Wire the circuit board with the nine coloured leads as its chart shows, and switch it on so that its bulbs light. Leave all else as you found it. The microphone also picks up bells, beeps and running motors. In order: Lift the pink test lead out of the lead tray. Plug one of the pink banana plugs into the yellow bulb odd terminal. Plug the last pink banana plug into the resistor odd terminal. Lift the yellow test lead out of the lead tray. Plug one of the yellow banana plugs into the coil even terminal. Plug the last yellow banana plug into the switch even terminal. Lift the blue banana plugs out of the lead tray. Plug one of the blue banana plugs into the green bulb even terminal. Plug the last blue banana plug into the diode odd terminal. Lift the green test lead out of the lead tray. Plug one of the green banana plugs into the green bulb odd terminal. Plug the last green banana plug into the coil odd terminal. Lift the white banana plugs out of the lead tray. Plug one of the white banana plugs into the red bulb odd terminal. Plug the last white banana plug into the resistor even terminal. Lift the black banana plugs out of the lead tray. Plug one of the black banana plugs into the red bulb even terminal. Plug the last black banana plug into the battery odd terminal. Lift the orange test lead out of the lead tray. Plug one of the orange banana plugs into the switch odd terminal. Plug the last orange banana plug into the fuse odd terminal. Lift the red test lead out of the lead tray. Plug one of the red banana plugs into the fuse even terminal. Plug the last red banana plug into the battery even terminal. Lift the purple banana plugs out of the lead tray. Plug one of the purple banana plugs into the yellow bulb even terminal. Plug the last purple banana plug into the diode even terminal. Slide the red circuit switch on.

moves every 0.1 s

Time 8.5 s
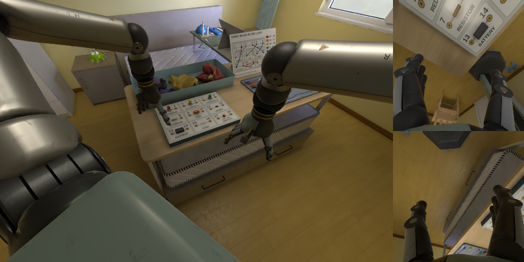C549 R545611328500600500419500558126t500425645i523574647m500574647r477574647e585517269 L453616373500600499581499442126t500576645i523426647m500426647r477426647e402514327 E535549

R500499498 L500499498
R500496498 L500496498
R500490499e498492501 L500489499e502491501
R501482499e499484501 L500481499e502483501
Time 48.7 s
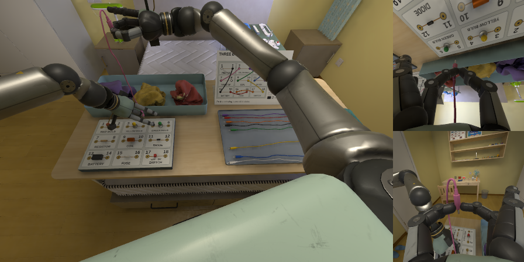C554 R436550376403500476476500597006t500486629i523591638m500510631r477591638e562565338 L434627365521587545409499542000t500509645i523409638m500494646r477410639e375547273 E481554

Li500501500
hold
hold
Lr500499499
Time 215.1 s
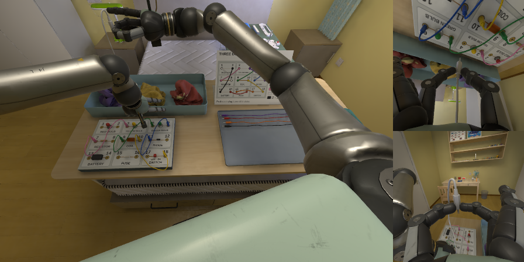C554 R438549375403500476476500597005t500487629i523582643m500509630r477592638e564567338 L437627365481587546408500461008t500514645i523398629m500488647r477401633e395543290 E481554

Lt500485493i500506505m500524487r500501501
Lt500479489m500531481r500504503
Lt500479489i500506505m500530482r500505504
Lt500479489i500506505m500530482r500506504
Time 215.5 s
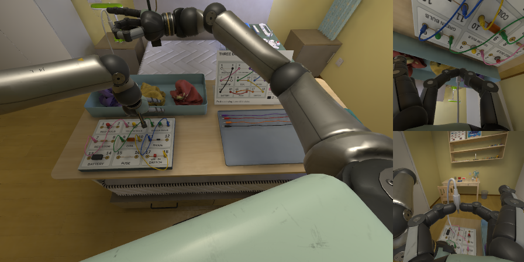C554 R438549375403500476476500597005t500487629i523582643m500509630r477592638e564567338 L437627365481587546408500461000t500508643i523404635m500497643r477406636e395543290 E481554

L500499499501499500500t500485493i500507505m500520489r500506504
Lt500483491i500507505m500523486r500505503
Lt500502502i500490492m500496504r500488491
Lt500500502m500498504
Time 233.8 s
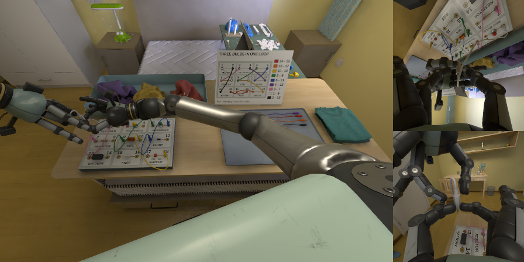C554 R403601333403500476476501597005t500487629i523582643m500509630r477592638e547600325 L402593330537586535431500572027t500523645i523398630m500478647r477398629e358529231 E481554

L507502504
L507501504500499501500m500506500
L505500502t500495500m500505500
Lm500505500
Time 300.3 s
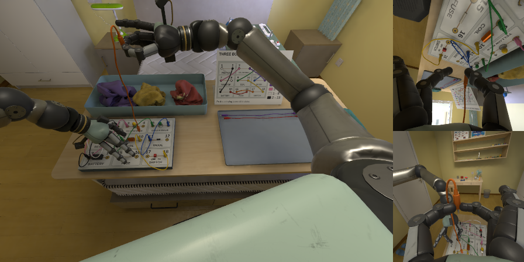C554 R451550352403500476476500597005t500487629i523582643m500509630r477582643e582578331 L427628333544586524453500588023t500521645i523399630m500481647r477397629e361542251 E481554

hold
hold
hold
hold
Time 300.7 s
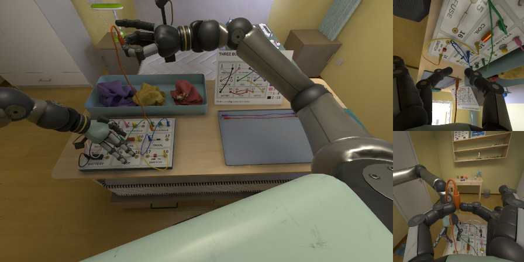C554 R451550352403500476476500597005t500487629i523582643m500509630r477582643e582578331 L427628333544586524453500588023t500521645i523399630m500481647r477397629e361542251 E481554

hold
hold
hold
hold
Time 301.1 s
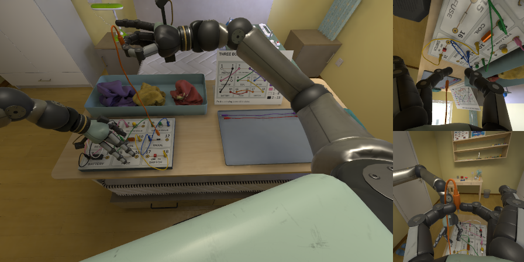C554 R451550352403500476476500597005t500487629i523582643m500509630r477582643e582578331 L427628333544586524453500588023t500521645i523399630m500481647r477397629e361542251 E481554

hold
hold
hold
hold
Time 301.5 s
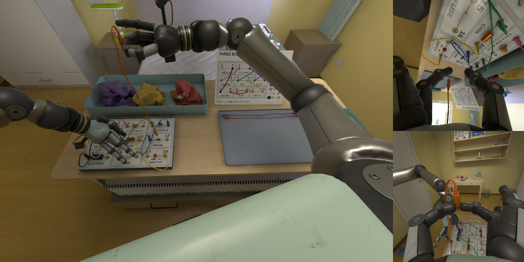C554 R451550352403500476476500597005t500487629i523582643m500509630r477582643e582578331 L427628333544586524453500588023t500521645i523399630m500481647r477397629e361542251 E481554

hold
hold
hold
hold
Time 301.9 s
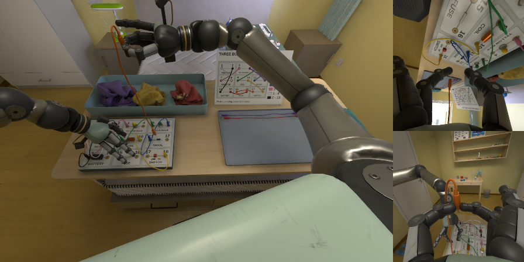C554 R451550352403500476476500597005t500487629i523582643m500509630r477582643e582578331 L427628333544586524453500588023t500521645i523399630m500481647r477397629e361542251 E481554

hold
hold
hold
hold
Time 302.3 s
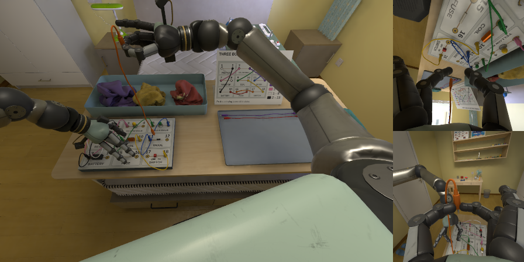C554 R451550352403500476476500597005t500487629i523582643m500509630r477582643e582578331 L427628333544586524453500588023t500521645i523399630m500481647r477397629e361542251 E481554

hold
hold
hold
hold
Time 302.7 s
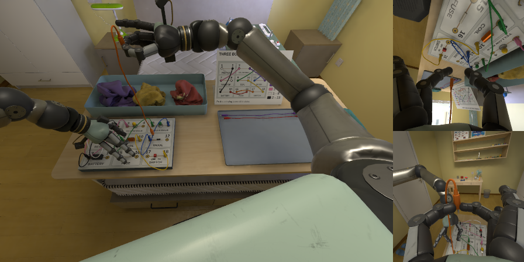C554 R451550352403500476476500597005t500487629i523582643m500509630r477582643e582578331 L427628333544586524453500588023t500521645i523399630m500481647r477397629e361542251 E481554

hold
hold
hold
hold
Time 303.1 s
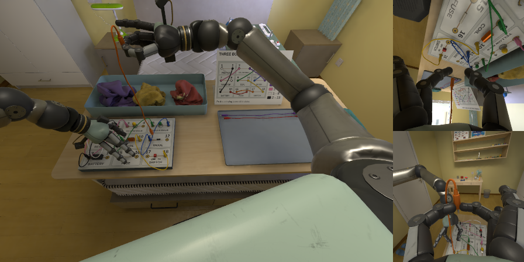C554 R451550352403500476476500597005t500487629i523582643m500509630r477582643e582578331 L427628333544586524453500588023t500521645i523399630m500481647r477397629e361542251 E481554

hold
hold
hold
hold
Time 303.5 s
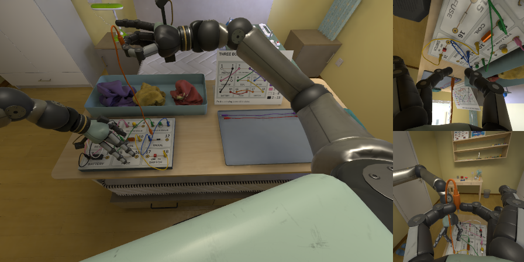C554 R451550352403500476476500597005t500487629i523582643m500509630r477582643e582578331 L427628333544586524453500588023t500521645i523399630m500481647r477397629e361542251 E481554

hold
hold
hold
hold
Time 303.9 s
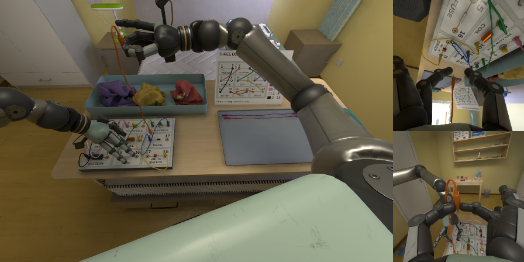C554 R451550352403500476476500597005t500487629i523582643m500509630r477582643e582578331 L427628333544586524453500588023t500521645i523399630m500481647r477397629e361542251 E481554

hold
hold
hold
hold
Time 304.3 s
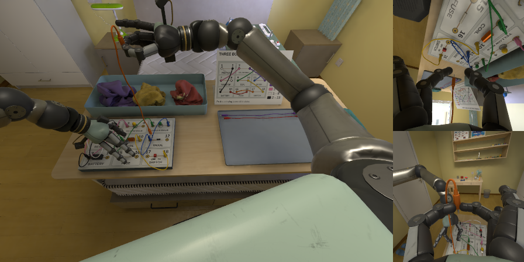C554 R451550352403500476476500597005t500487629i523582643m500509630r477582643e582578331 L427628333544586524453500588023t500521645i523399630m500481647r477397629e361542251 E481554

hold
L505499499499496501500t500502500m500498500
L510499499498490502500t500504500m500495500
L518499499498481502500t500504500
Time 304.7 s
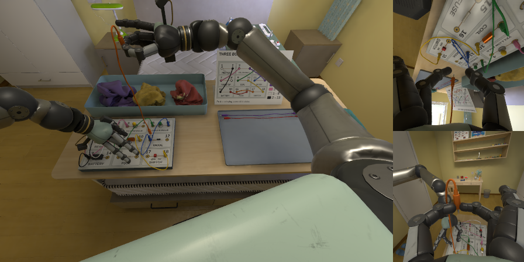C554 R451550352403500476476500597005t500487629i523582643m500509630r477582643e582578331 L430628333540588527444501583027t500523645i523399630m500478647r477397629e362542252 E481554

L525498500497474502500
L529498499497470502500e513494524
L531498500499467502500e519492532
L530499501500466502500
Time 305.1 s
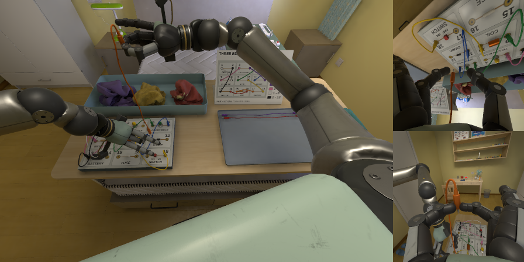C554 R451549352403500476476500597005t500487629i523582643m500509630r477582643e582578331 L440628333525589537416501554031t500525645i523399630m500476647r477397629e367539262 E481554

L529499502501467500500
Rm500495497 L524500505503469499500
L519500508504471499500
L512500508503478499500
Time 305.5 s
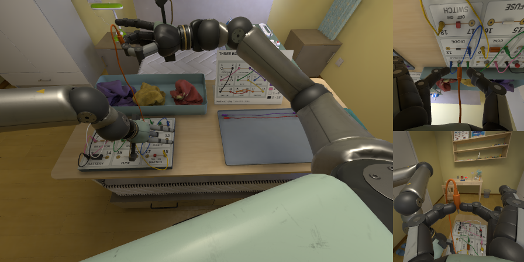C554 R451549352403500476476500597005t500487629i523582643m500509630r477582643e582578331 L450628336505588548401500511032t500525645i523399630m500476647r477397629e381538279 E481554

L507500507502486499500
L502499503501493500500
hold
hold
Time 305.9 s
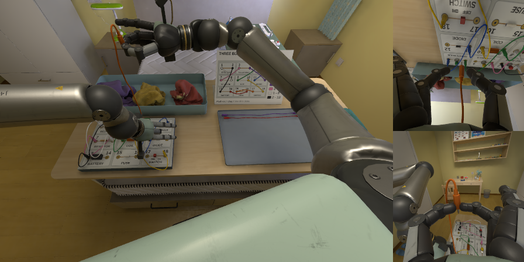C554 R451549352403500476476500597005t500487629i523582643m500509630r477582643e582578331 L451628338499587549400500498032t500525645i523399630m500476647r477397629e386538283 E481554

hold
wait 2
L499500499
L499500498
L499500498
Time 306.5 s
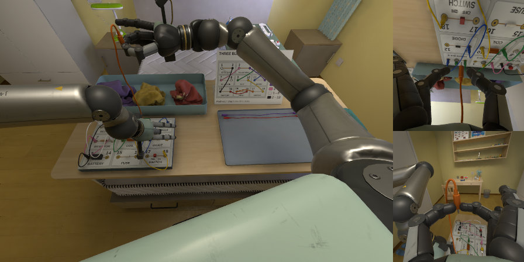C554 R451549352403500476476500597005t500487629i523582643m500509630r477582643e582578331 L451628338499587549400500498032t500525645i523399630m500476647r477397629e386538283 E481554

hold
hold
hold
L497498504501499500500t500496500i500499499m500503500
L494497509t500494500m500505500
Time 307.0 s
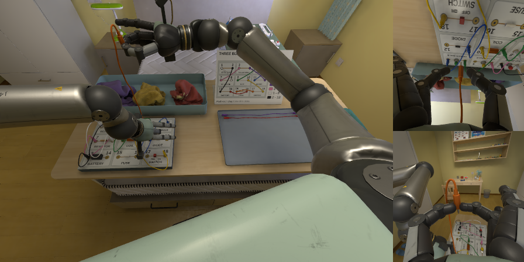C554 R451549352403500476476500597005t500487629i523582643m500509630r477582643e582578331 L451628338499587549400500498032t500525645i523399630m500476647r477397629e386538283 E481554

L496498508m500505500
L499499504t500494500m500505500e500498500
L500499501t500494500m500505500
Lt500494500m500505500
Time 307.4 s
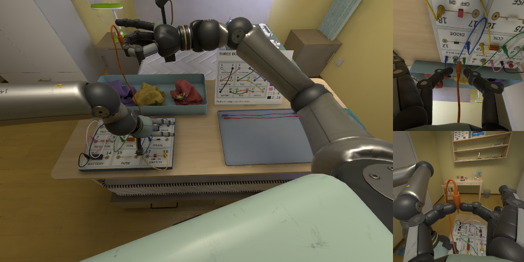C554 R451549352403500476476500597005t500487629i523582643m500509630r477582643e582578331 L449628342498587550400500497018t500518645i523399631m500482647r477397629e386538283 E482554

Lt500494500m500505500
Lt500494500m500505500
Lt500494500m500505500
Lt500499500m500501500
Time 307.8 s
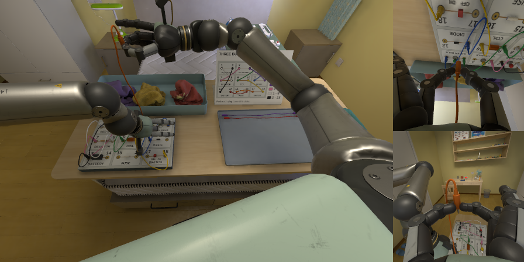C554 R451550352403500476476500597005t500487629i523582643m500509630r477582643e582578331 L449628342498587550400500497008t500512646i523399631m500486647r477397629e386538283 E481554

Lt500491496i500500499m500514494r500503503
Lt500483491i500502502m500527485r500506505
Lt500477486i500505504m500535478r500506505
Lt500478487i500506505m500533479r500506505
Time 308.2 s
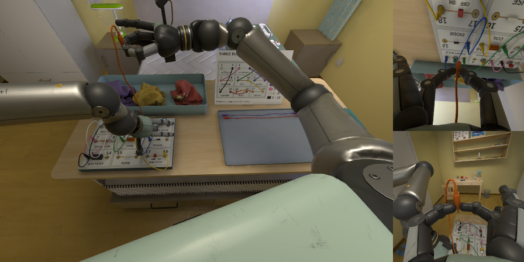C554 R451550352403500476476500597005t500487629i523582643m500509630r477582643e582578331 L449628342498587550400500497004t500510644i523403634m500488646r477402633e386538283 E481554

R499500499 L500499498t500478488i500506505m500534480r500506505
R498507503 L498501495499504499500i500506504r500506505
R497516508 L494503491499510499500m500534479r500507505
R493530515499500500500 L488506483498519499500
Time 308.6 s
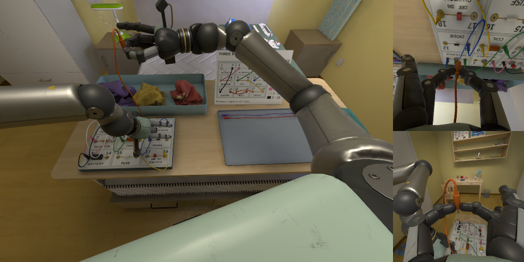C554 R450552353403500476476500597005t500487629i523582643m500509630r477582643e581579330 L449628340501587549400501501004t500510644i523411640m500488646r477407637e382539280 E481554

R490541521 L484509476497527498500
R488549525 L483513474498530498500i500497498r500503502
R489550527e482505503 L485516476499527497500e471514459
R490552528e479503504 L490521483500520498500
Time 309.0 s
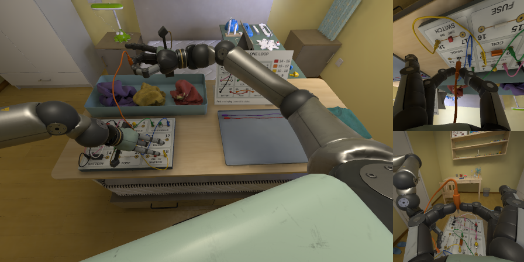C554 R446573365403500476476501597005t500487629i523582643m500509630r477582643e576583331 L443634330523588541409504542004t500510644i523415643m500488646r477412641e367545262 E482554

R491554530 L494526490500512499500
R491553529 L498529495500506500500
R491547526 L499527498500502500500
R493535518 L500519499
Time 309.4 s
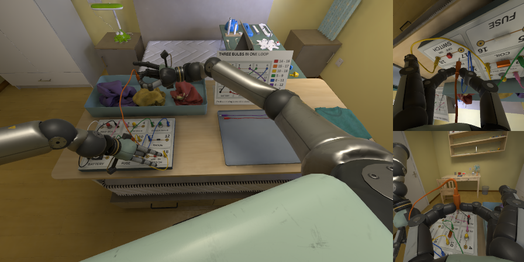C554 R442596377403500475475501597005t500487629i523582643m500509630r477582643e563585333 L441646327529588538415505553004t500510644i523415642m500488646r477413641e365552259 E481554

R496521510 L501510498
R499509504 L501503498
hold
hold
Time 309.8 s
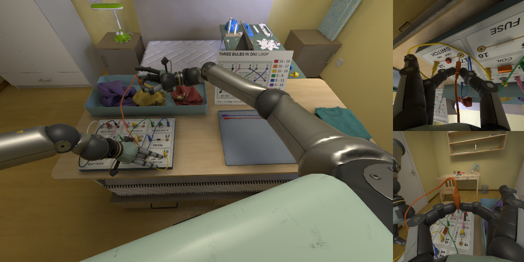C554 R441602381403500476476500597005t500487629i523582643m500509630r477582643e559585333 L441649327529588538415505552004t500510644i523415642m500488646r477413642e365554259 E482554

hold
hold
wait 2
L501499500
hold
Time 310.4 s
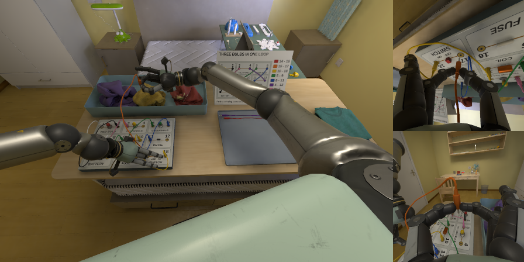C554 R441602381403500476476500597005t500487629i523582643m500509630r477582643e559585333 L441649327529588538415505552004t500510644i523414642m500488646r477413642e365554259 E481554

hold
hold
L499503500500500498500
L498507501499500497500
L499507502
